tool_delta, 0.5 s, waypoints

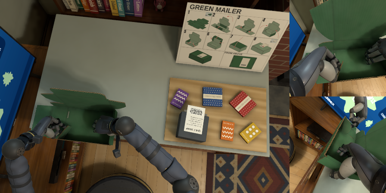R -167 1034 94, 6 100 0, -99 6 15, 71, tips 15 5 124, 22 94 125, 4 87 125, -12 89 122, -27 90 109. L -354 998 104, 56 82 -7, 9 -14 -99, 0, tips 21 -44 80, 17 -49 125, 6 -43 75, -10 -40 66, -22 -38 59. Base. Camera 1214, 0 97 24, 100 0 0

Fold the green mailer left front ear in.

R501498512504501500502t500500500i499496500m499506502r500499500l500501500 L518534520476502496500t500500500i499498500m500500500r500500500l500500501 B500500500
